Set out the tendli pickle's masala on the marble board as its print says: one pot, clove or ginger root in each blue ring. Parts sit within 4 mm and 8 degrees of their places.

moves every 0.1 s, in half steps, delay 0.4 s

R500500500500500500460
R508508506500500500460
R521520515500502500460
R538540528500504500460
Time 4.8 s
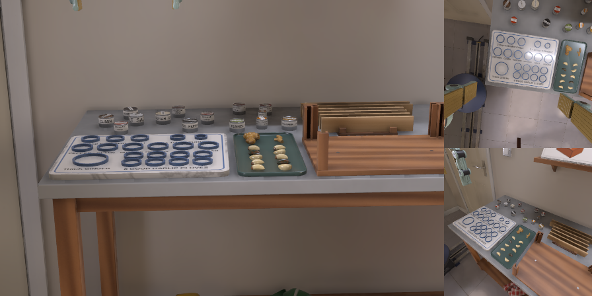C517 R453530602500600500600500503176e376371552

R554556539500506500460
R565566548500508500460
R569572550500510498460
R569572550502512498460
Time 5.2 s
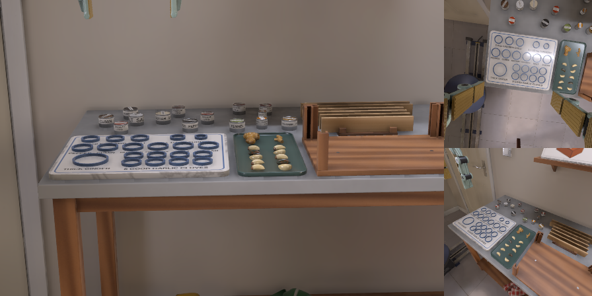C517 R457534605500600500600500501138e381374555

R571572552502512496460
R573572553502512496466
R569572552502512496500
R569572552504512496500
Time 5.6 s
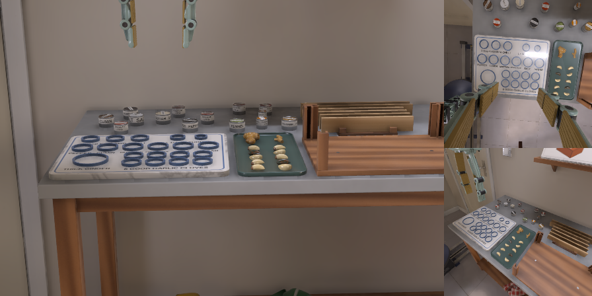C517 R470548615498600499600502494080e397388566

R571572552504512494500
R571570552502512494500
R571570552502512494500
R571572552502512496500
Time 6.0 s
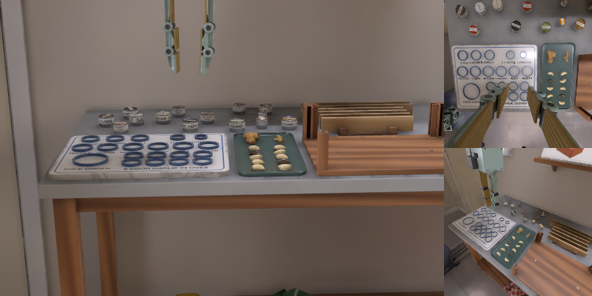C517 R485563625498600499599502486046e411404576

R571574552504510496500
R567572550504508494500
R561568546504508494500
R550556539502506494500
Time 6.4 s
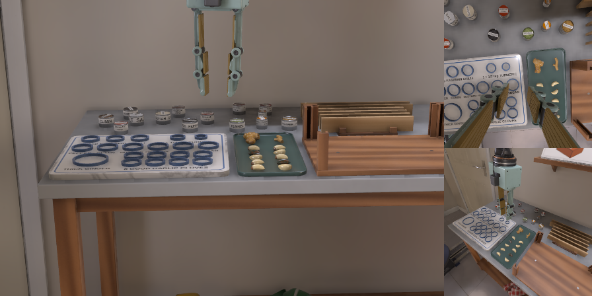C517 R499578636498600498597502477046e422423585

R536544528502504494500
R521526515
R510512507504502496500
hold
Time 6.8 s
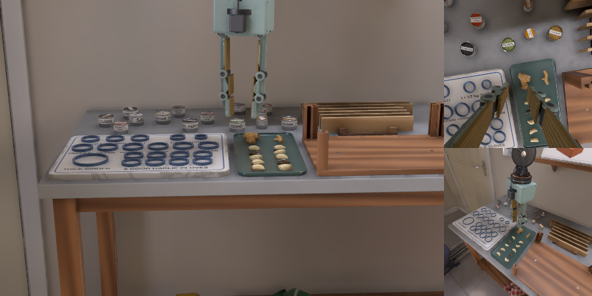C517 R512591645498600499596502472046e431442591

hold
hold
R498506502
R498514504500498498500
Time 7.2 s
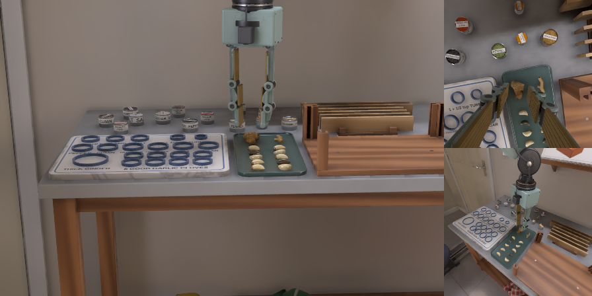C517 R514595647499600500596501470046e433447592

R498526504
R500532500
R502530498
R500520500
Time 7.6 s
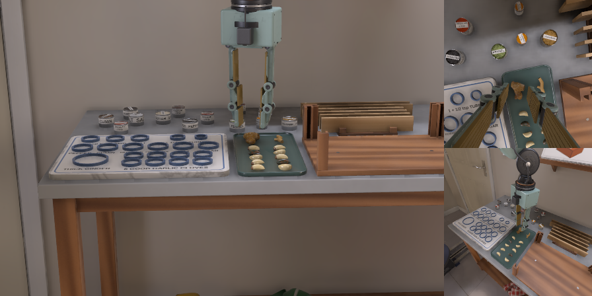C517 R514596648500600500596500471046e433446592

R500506502
R500502500
hold
hold
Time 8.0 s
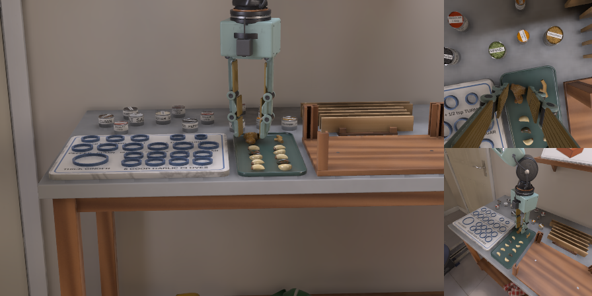C517 R514602648500600500596500471046e434449593

R500500500500500500489
hold
hold
hold
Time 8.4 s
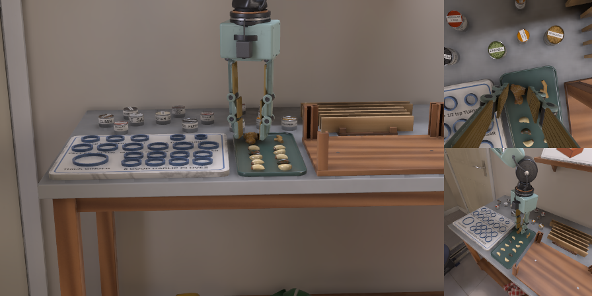C517 R514602648500600500596500471046e434450593

R500496502
R500480500
R496464498
R477462489
R453472479
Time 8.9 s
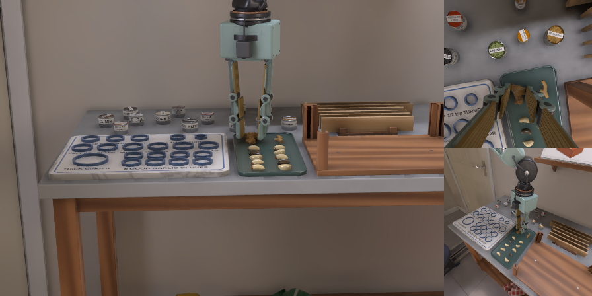C517 R514602648500600500596500471038e434450593

R424484467
R406490458
R398496456
R399498454
